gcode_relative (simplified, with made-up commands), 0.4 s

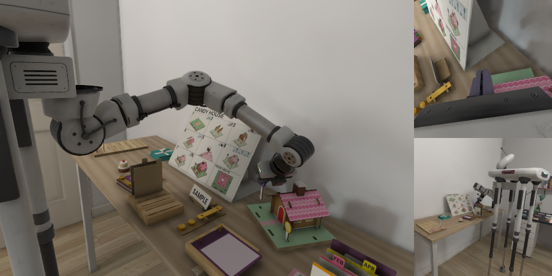R 764 -133 935, 20 67 -72, 96 -29 -1, 2. Base. Camera 206 -673 1301, 50 82 -29, 86 -51 4

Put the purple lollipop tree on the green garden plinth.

G91 G1 X-0.3 Y-0.9 Z-18.3 A-0.3 B0.1 C-0.2 S0.4
